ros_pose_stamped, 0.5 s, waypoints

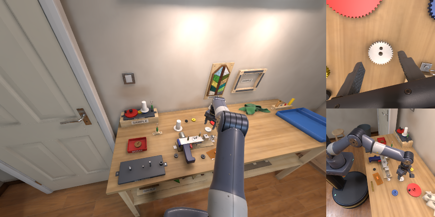R 696 -113 875, 1 1 -100, -71 -70 -1, 62. Base. Camera 29 166 1501, 80 12 -59, 14 -99 0
pose: {position: {x: 0.6961, y: -0.1133, z: 0.8753}, orientation: {x: -0.922, y: 0.387, z: -0.001, w: 0.006}}
gripper: {position: 0.0617}
base: {forward: 0.0000, left: 0.0000, turn_left: 0.000}

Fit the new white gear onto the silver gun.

pose: {position: {x: 0.6959, y: -0.1122, z: 0.8332}, orientation: {x: -0.918, y: 0.396, z: 0.000, w: 0.002}}
